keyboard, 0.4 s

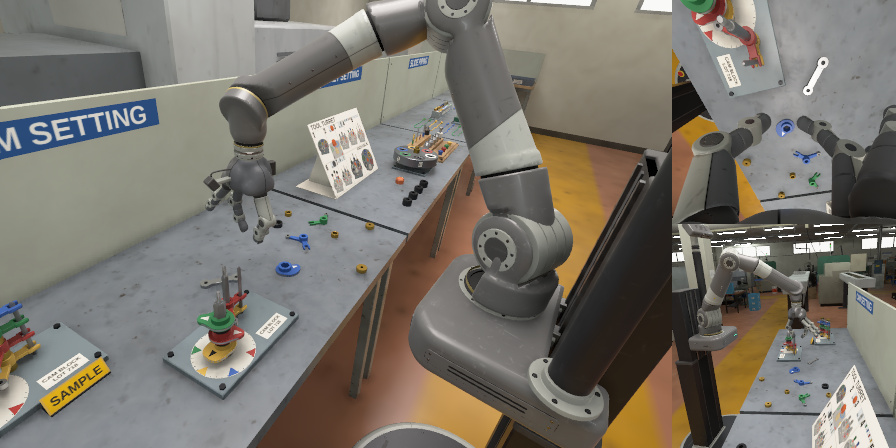R -158 442 720, -1 100 1, -72 -1 70, 35, tips 0 -30 176, 30 125 157, 0 28 178, -30 124 157. Base. Camera 1482, 4 50 87, 100 -9 0

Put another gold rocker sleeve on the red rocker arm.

> d10 f27 w104
